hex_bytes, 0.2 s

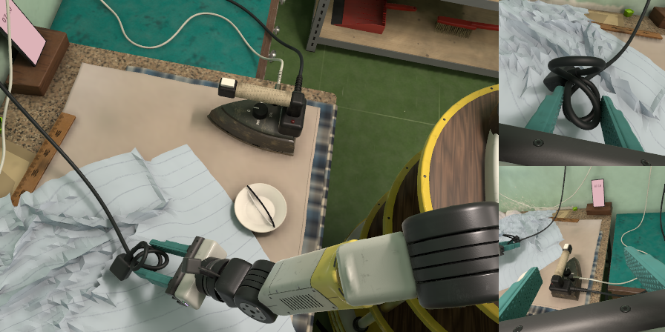R 328 629 782, -83 54 -16, -18 2 98, 110. L -97 984 298, -74 57 35, 43 0 90, 47. Camera 1052, 8 89 45, 100 -9 0

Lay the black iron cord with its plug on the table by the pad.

8007FF80180080080000098B93381D7EE7F880AA64
